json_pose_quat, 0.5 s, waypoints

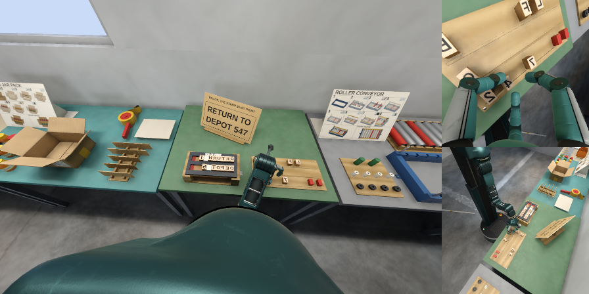R 474 -134 888, 13 -52 -84, -74 -61 27, 40, tips 0 -28 152, 25 14 152, -25 14 152. Base. Camera 101 19 1554, 57 16 -81, 27 -96 0
{"arm": {"position": [0.474, -0.134, 0.888], "rotation": [0.225, 0.882, -0.379, 0.169], "gripper": 0.040, "thumb": [0.000, -0.028, 0.152], "index": [0.025, 0.014, 0.152], "middle": [-0.025, 0.014, 0.152]}, "base": [0.000, 0.000, 0.000]}

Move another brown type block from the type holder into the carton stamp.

{"arm": {"position": [0.472, -0.140, 0.863], "rotation": [0.230, 0.883, -0.371, 0.172], "gripper": 0.039}}
